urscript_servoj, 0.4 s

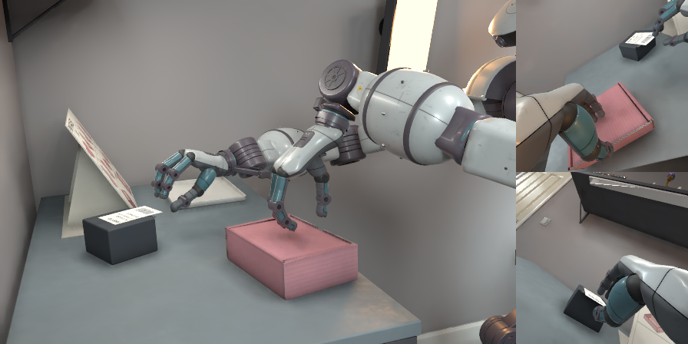R joints 101 43 -65 89 18 -14 53, 999 -108 952, 69 38 -62, 53 32 79, 26, tips 21 35 154, 30 81 155, 6 81 154. L joints 122 43 -74 112 61 -99 78, 757 139 959, -10 -2 -100, -95 -29 10, 57, tips 21 -20 153, 30 -98 155, 6 -96 155. Torso joints 289. Base. Camera 1027 1145 1283, -18 -96 -22, -98 19 -5
servoj([1.7664, 0.7459, -1.1328, 1.5548, 0.3127, -0.2471, 0.9202]) # right
rq_move(199) # right
set_thumb([0.021, 0.035, 0.154]) # right
set_index([0.030, 0.081, 0.155]) # right
set_middle([0.006, 0.081, 0.154]) # right
servoj([2.1362, 0.7571, -1.2870, 1.9465, 1.0669, -1.7360, 1.3649]) # left
rq_move(133) # left
set_thumb([0.021, -0.020, 0.153]) # left
set_index([0.030, -0.098, 0.155]) # left
set_middle([0.006, -0.096, 0.155]) # left
set_torso([0.289])
set_base([0.000, 0.000, 0.0000])

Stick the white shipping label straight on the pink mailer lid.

servoj([1.7980, 0.6605, -1.1621, 1.4225, 0.3215, -0.2033, 0.8987]) # right
rq_move(200) # right
servoj([2.1767, 0.7716, -1.2672, 1.9340, 1.1169, -1.7613, 1.3333]) # left
rq_move(158) # left
set_thumb([0.021, -0.025, 0.153]) # left
set_index([0.030, -0.091, 0.155]) # left
set_middle([0.006, -0.088, 0.154]) # left
set_torso([0.290])
